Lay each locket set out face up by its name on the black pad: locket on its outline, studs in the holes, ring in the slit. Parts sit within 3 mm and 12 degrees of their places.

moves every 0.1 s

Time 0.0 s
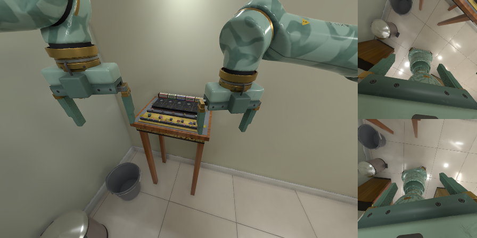C537 R529556311500600500600500509110e599514294 L457545308501600500600499508110e395502271 E495537

hold
hold
B502500499
B504499497
R500500500 L500500500 B507498495
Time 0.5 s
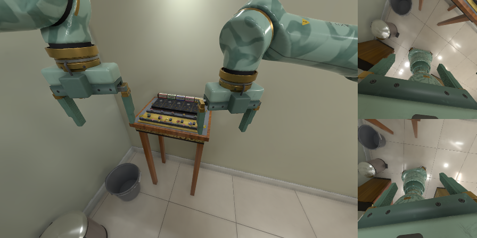C537 R529556311500600500600500509110e599514294 L457545308501600500600499508110e395502270 E495537

B509498494
B511498492
B512497491
B514497490
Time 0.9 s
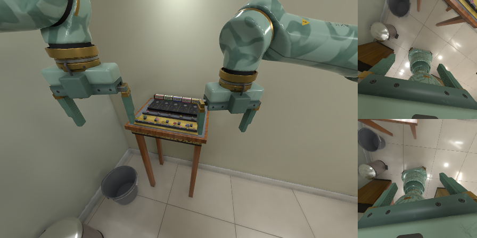C537 R529556311500600500600500509110e599514294 L457545308501600500600499508110e395503270 E495537

B516496489
B518496487
B520496486
B521496485
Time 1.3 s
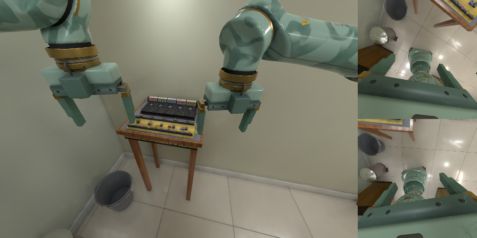C537 R529556311500600500600500509110e598514293 L457545308501600500600499508110e395503269 E495537

B522495485
B523494484
B524494482
B525494482
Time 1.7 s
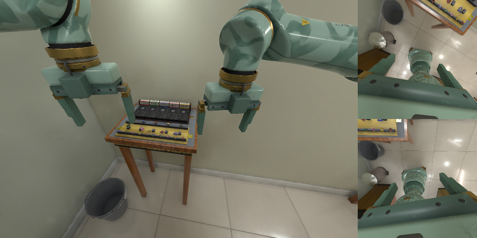C537 R529556311500600500600500509110e598514293 L457545308501600500600499508110e395503269 E495537

B526494482
B526494482
B527494481
B527494481
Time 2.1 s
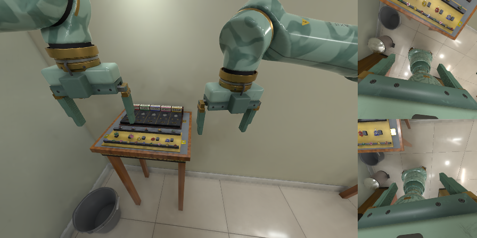C537 R529556311500600500600500509110e598514293 L457545308501600500600499508110e395503269 E495537

B527494481
B527494481
B526494481
B525494482
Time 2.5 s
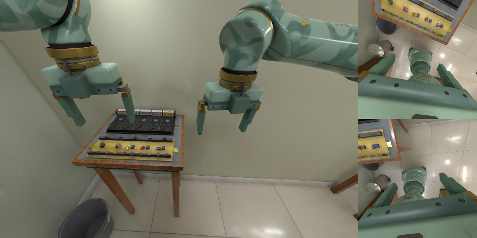C537 R529556311500600500600500509110e598514293 L457545308501600500600499508110e395502268 E495537

B525494482
B525494483
B523495483
B522495484
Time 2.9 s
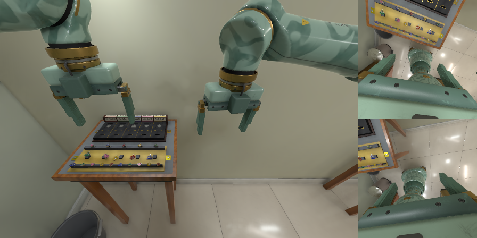C537 R529556311500600500600500509110e598514293 L457545308501600500600499508110e395502269 E495537

B521495485
B520496486
B518496488
B516496489
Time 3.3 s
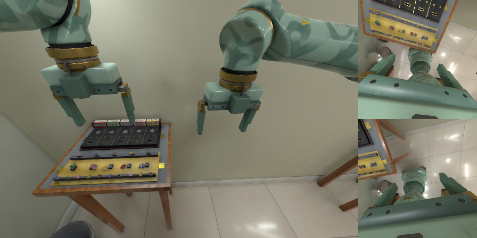C537 R529556311500600500600500509110e598514293 L457545308501600500600499508110e395502269 E495537

B514497490
B512498491
B510498492
B509498494
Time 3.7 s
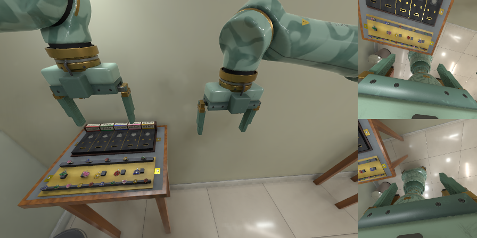C537 R529556311500600500600500509110e599514294 L457545308501600500600499508110e395502270 E495537

B507498496
B504499497
hold
hold
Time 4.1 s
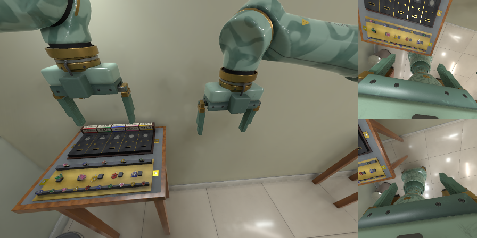C537 R529556311500600500600500509110e599514294 L457545308501600500600499508110e395503271 E495537

hold
hold
hold
E512499
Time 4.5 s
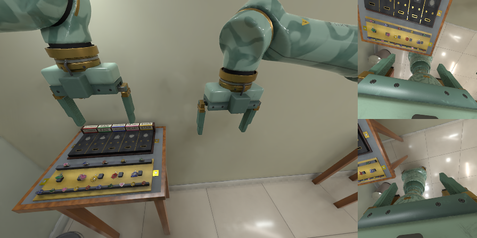C537 R529556311500600500600500509110e599514294 L457545308501600500600499508110e395503271 E495537

E538497
E571494
E600491
E614489
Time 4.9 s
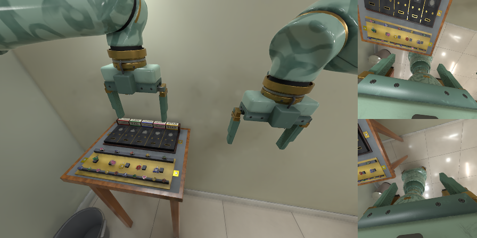C536 R552557299500600500598500480110e613514262 L482546317501600500598499479110e412503299 E512535

E608490
E584492
hold
hold
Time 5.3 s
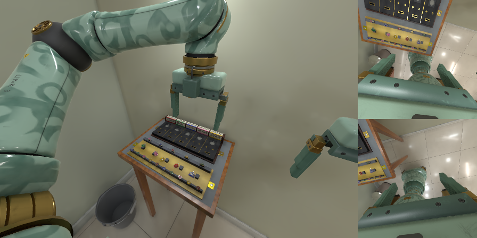C534 R573557278500600500585500448110e618515222 L513547318501600500585499447110e441504325 E532534

hold
hold
hold
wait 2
L494505503500500500460
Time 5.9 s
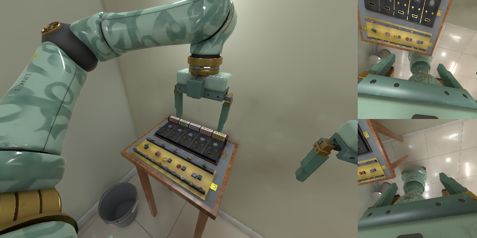C534 R574557276500600500585500447110e618515220 L514547317501600500584499446110e443504325 E532534

L488511508500500500460
L482517513500500500460
L478521516500500500467
L474526519
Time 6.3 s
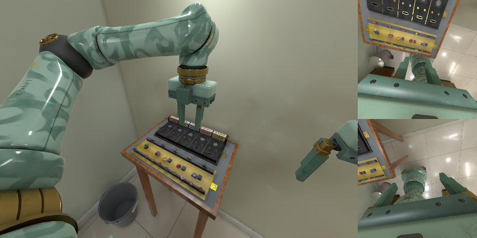C534 R574557276500600500585500447110e618515220 L508553322501600500584499446037e435510328 E532534

L471528520
L472527519
L476523517
L482518513501501501500
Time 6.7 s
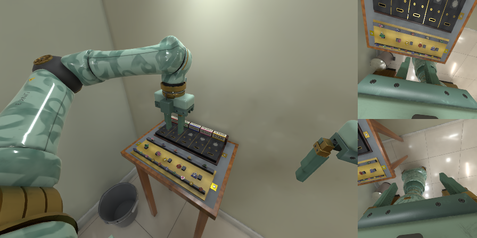C534 R574557276500600500585500447110e618515220 L496565331501600499584499446037e424520329 E532534

L487513509
L492507505
L496503502
hold
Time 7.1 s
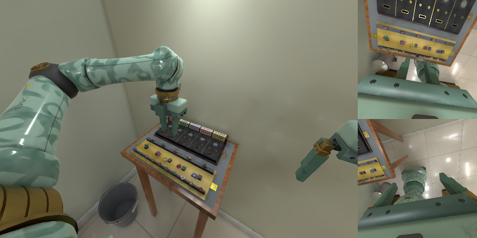C534 R574557276500600500585500447110e618515220 L493569334500600500584500446037e420523328 E532534

L500500500
L500499500
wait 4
L500499499
hold
hold
hold
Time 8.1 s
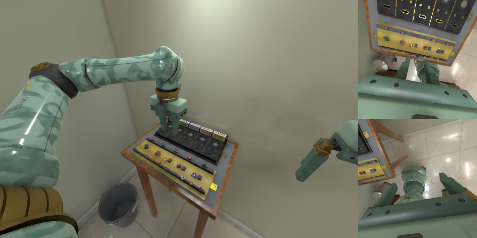C534 R574557276500600500585500447110e618515220 L493568334500600500584500446037e421523328 E532534

L494505503
L488511507500499500500
L480519513
L475524516
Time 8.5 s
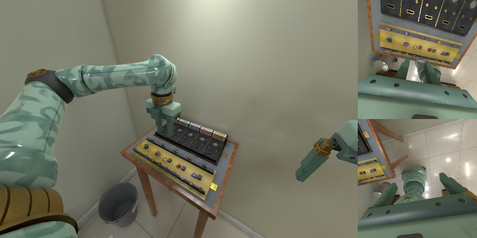C534 R574557276500600500585500447110e618515220 L487574338500600500584500446037e416526328 E532534

L470530520
L467532522500499500500
L465534523
L465534523500499500500
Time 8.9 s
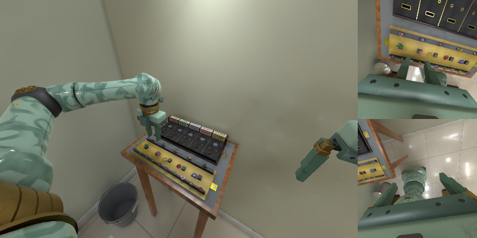C534 R574557276500600500585500447110e618515220 L473588347500600500585499447037e406536323 E532534

L468532521
L473527518500499500500
L479520514
L485515510
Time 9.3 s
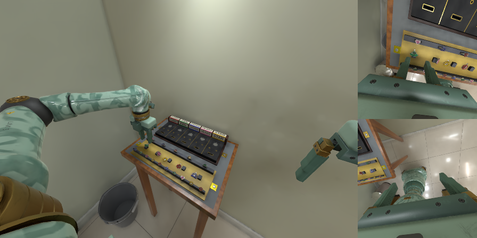C534 R574557276500600500585500447110e618515220 L462599355501600499585499448037e399541319 E532534

L491508505
L496503502
hold
L500500500
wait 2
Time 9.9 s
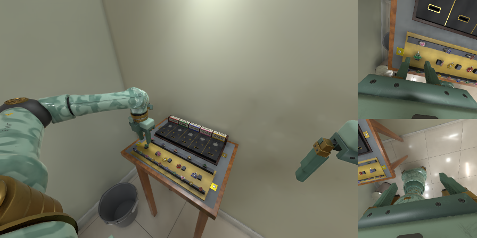C534 R574557276500600500585500447110e618515220 L461601356500600500585499448037e398542318 E532534

hold
L500507500500497500500
L501514500500495500500
L501516500500496500500
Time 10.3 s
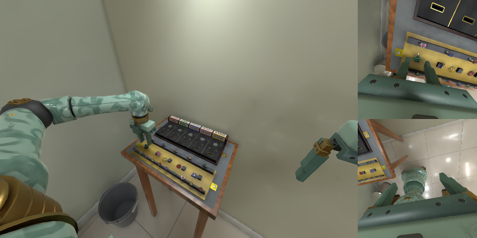C534 R574557276500600500585500447110e618515220 L461605356500600500588500452037e399543319 E532534

L500513500
L499510499
L500507500
L500505500
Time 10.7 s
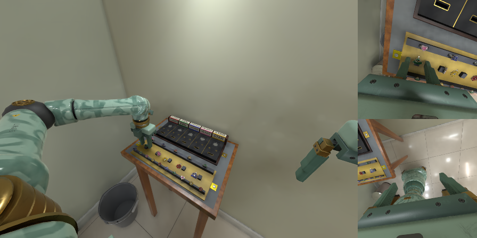C534 R574557276500600500585500447110e618515220 L461609356500600500588500452037e399544319 E532534

L500503500
hold
hold
L500499499500500500483
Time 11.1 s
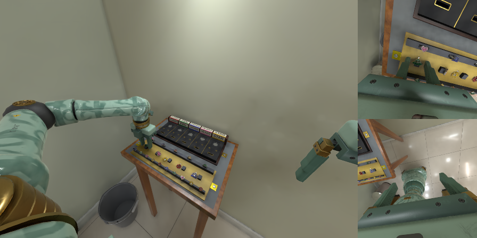C534 R574557276500600500585500447110e618515220 L461610356500600500588500452037e399544319 E532534

hold
hold
hold
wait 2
L500494500500500500490
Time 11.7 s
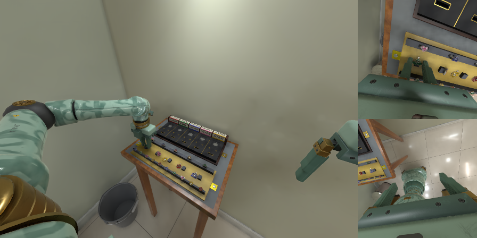C534 R574557276500600500585500447110e618515220 L461610356500600500588500452026e399544319 E532534

L500487500
L503481502
L508481505
L517485512500501500500
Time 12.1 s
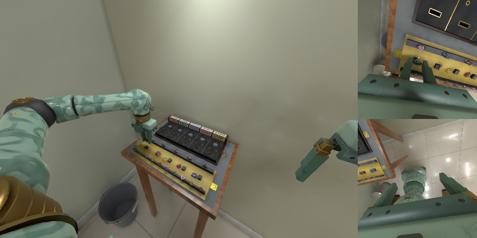C534 R574557276500600500585500447110e618515220 L463602358501600500588499452026e400543320 E532534

L526491518500502500500
L534496523500502500500
L538499526
L538500526501502500500
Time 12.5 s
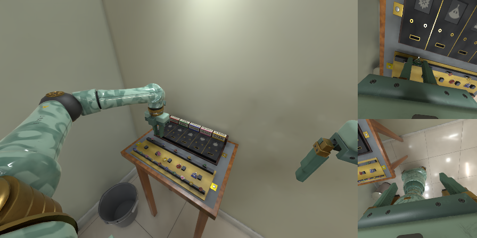C534 R574557276500600500585500447110e618515220 L478601368500600499587499450026e414541328 E532534

L538500526
L539499527501502499500
L539499527e549498513
L535500524501502500500
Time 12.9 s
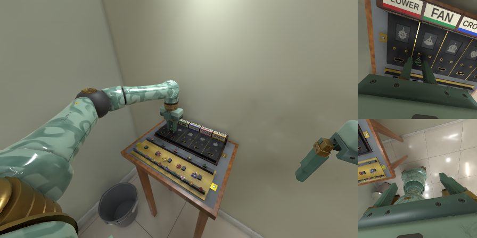C534 R574557276500600500585500447110e618515220 L494601379501600498585499448026e433541335 E532534

L530500521
L523502516501501500500
L515503511501501500500
L507503506
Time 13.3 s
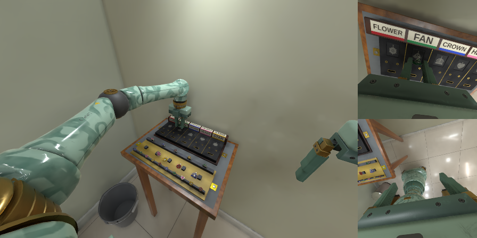C534 R574557276500600500585500447110e618515220 L503602385500600499584499446026e448542336 E532534

L502502502501501499500
hold
hold
L500500500
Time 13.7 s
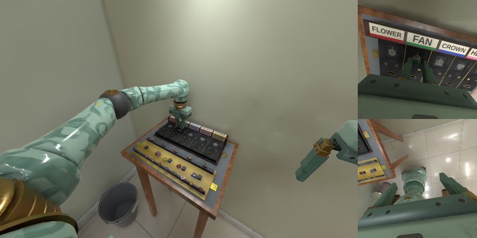C534 R574557276500600500585500447110e618515220 L503602385501600500584499446026e449543336 E532534

hold
L500500499
hold
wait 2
L498505499
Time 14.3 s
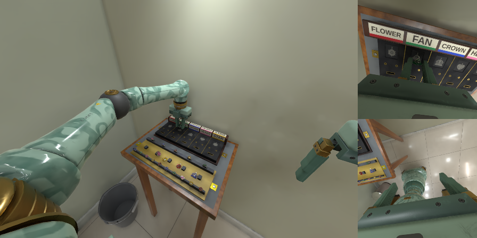C534 R574557276500600500585500447110e618515220 L503603385501600500584499446026e449543336 E532534

L497509498
L497511498
L499509499
L500506500
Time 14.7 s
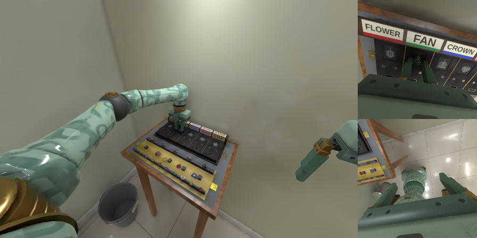C534 R574557276500600500585500447110e618515220 L502607385501600500584499446026e448545336 E532534

L500503500500500500510
L500501499500500500505
hold
hold
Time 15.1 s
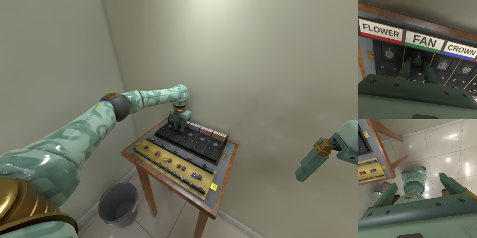C534 R574557276500600500585500447110e618515220 L502608385501600500584499446031e448546336 E532534

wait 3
L500495500
L500490499500499500506
L499485493500497500500
L499483486500494500500
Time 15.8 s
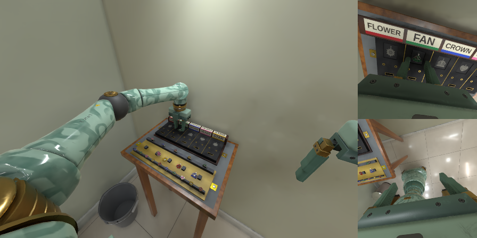C534 R574557276500600500585500447110e618515220 L502604384501600500585499447037e447544336 E532534

L499487476500489500500
L499493465500486500500
L499497456500485500500
L499499451500485500500
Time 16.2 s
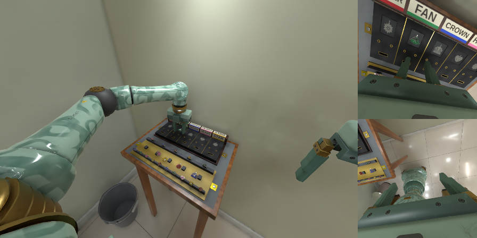C534 R574557276500600500585500447110e618515220 L502601371501600500593499463037e438540336 E532534

L498500449499484500500
L498499449499484500500
L498500449499484500500
L499500450499485500500
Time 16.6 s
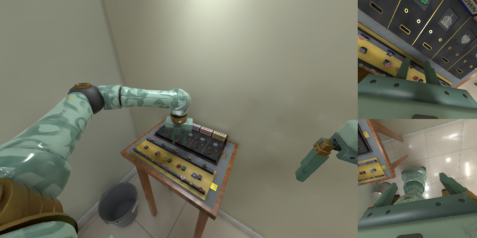C534 R574557276500600500585500447110e618515220 L501601350501600501599499486037e430537334 E532534

L499500454499485500500
L499501460499485500500
L500504470499486500500e501494500
L500506481499488500500e503495500
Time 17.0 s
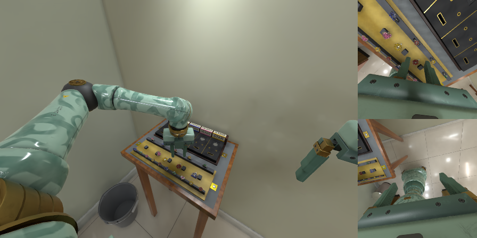C534 R574557276500600500585500447110e618515220 L501601333501600500600499507037e429534334 E532534

L500506490499491500500
L500503496500495500500
L499502499500498500500
L500500500
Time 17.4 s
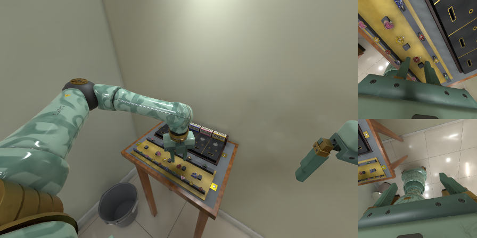C534 R574558276500600500585500447110e618515220 L501604331501600500599499516037e429534334 E532534

L500500500
hold
hold
L501507499500500500494
L501514498
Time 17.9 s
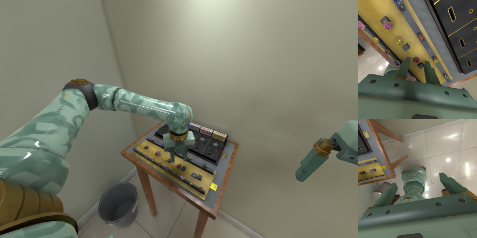C534 R574557276500600500585500447110e618515220 L501605331501600500599499516031e430534334 E532534

L501515498
L500512499
L500509499
L500508499
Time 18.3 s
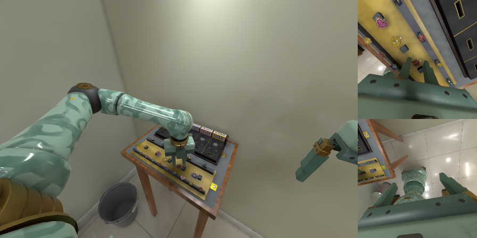C534 R574557276500600500585500447110e618515220 L501610330501600500599499516031e431537334 E532534

L500505500
L500502500
hold
hold
